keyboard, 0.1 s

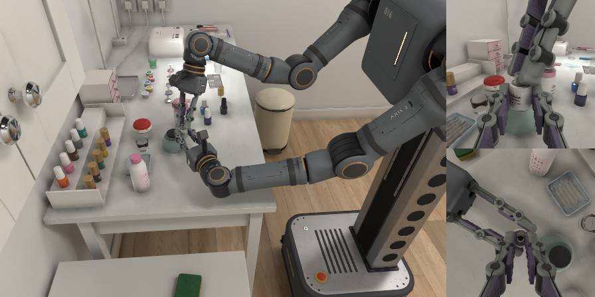R -112 592 802, -21 92 -35, -86 0 51, 12. L -114 629 791, -49 -1 87, 87 -1 49, 24. Camera 746, 1 66 75, 100 -1 0

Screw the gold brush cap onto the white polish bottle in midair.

R> x3 L> x24
